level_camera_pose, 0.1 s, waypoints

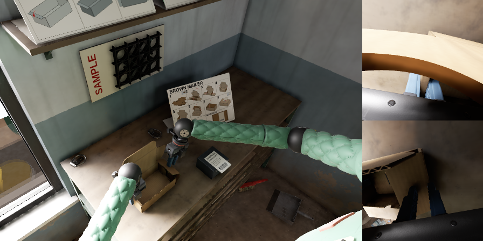R 19 935 670, -23 95 -22, 67 32 67, 20. L -142 1000 508, -1 100 0, 70 1 71, 9. Base. Camera 1026, 5 69 72, 100 -7 0
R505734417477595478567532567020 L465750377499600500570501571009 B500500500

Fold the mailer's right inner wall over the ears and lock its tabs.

R500735413483597483569524569023 L465752377499600499570501571000
